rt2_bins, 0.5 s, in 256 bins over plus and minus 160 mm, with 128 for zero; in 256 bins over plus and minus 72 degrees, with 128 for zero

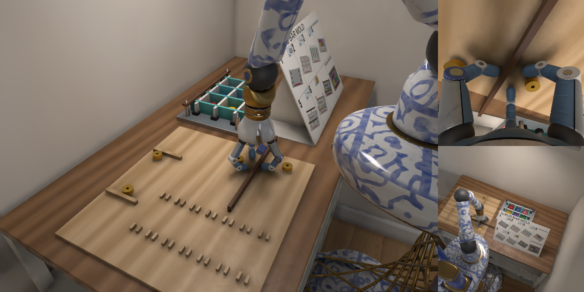R 401 101 10, 1 1 -100, 100 1 1, 43, tips 0 -30 132, 26 15 132, -26 15 133. Base. Camera 170 684 522, 40 -70 -59, -87 -48 -2

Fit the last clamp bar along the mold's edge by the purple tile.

0 140 133 129 128 129 128 176 128 128 128 128 128 128 128 129 128 128 128 128
